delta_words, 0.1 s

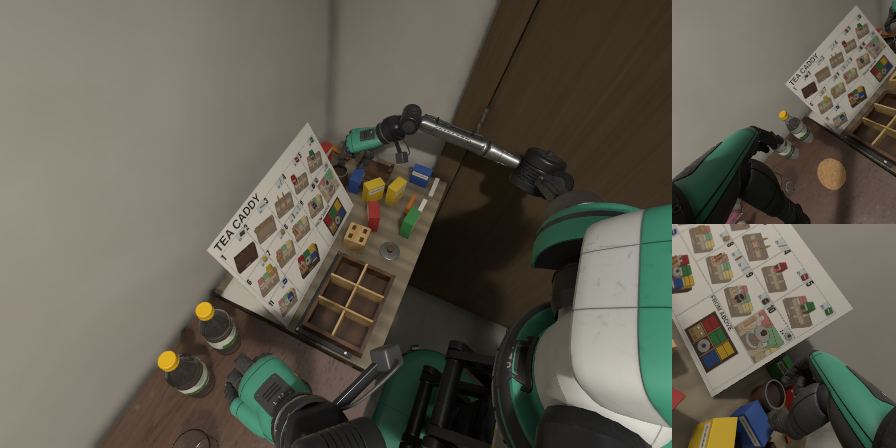R 77 730 717, -13 98 16, -99 -13 0, 26, tips 15 19 125, 15 75 125, 6 44 74, -10 40 66, -21 39 60. L -54 537 80, 0 100 0, 76 0 -65, 96, tips 15 12 123, 21 -106 124, 4 -106 125, -13 -107 122, -28 -104 102. Base. Camera 848, 3 82 57, 100 -4 0

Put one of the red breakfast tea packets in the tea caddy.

R left 30 down 5 away 45 tipaway 2 cw 9 close 1t500500500i500500499m500500500r500500500l500500500 L right 0 B500500500
